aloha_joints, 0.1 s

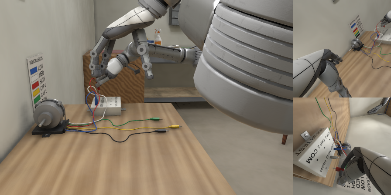R joints 55 50 -40 78 94 -45 -88, 844 -256 900, 74 8 -67, -6 100 4, 0, tips 18 40 122, 19 62 123, 7 49 68, -11 47 60. L joints 71 63 -48 134 65 -97 79, 583 183 1056, 0 0 -100, -100 0 0, 104, tips 9 10 133, 25 -112 135, 6 -113 135, -11 -113 131. Torso joints 635. Camera 429 696 1157, 18 -94 -29, -98 -20 2
[1.243, 1.108, -0.831, 2.333, 1.129, -1.697, 1.383, 1.00, 0.009, 0.010, 0.133, 0.025, -0.112, 0.135, 0.006, -0.113, 0.135, -0.011, -0.113, 0.131, 0.960, 0.870, -0.696, 1.362, 1.636, -0.790, -1.531, 0.00, 0.018, 0.040, 0.122, 0.019, 0.062, 0.123, 0.007, 0.049, 0.068, -0.011, 0.047, 0.060, 0.635]

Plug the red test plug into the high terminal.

[1.243, 1.108, -0.832, 2.332, 1.128, -1.697, 1.382, 1.00, 0.009, 0.010, 0.133, 0.025, -0.112, 0.135, 0.006, -0.113, 0.135, -0.011, -0.113, 0.131, 0.865, 0.866, -0.667, 1.439, 1.567, -0.628, -1.603, 0.00, 0.018, 0.046, 0.120, 0.020, 0.055, 0.120, 0.007, 0.049, 0.068, -0.011, 0.047, 0.060, 0.635]
